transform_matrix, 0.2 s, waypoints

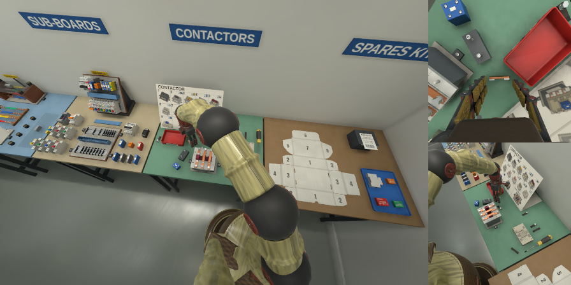R 414 576 47, 0 0 -100, 46 89 0, 65. Camera 35 227 933, 43 20 -88, 43 -90 0
matrix: -0.889 0.457 -0.003 0.414 0.457 0.889 0.003 0.576 0.004 0.002 -1.000 0.047; gripper: 0.065

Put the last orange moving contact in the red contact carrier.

matrix: -0.895 0.446 -0.004 0.411 0.446 0.895 0.002 0.578 0.004 0.000 -1.000 0.032
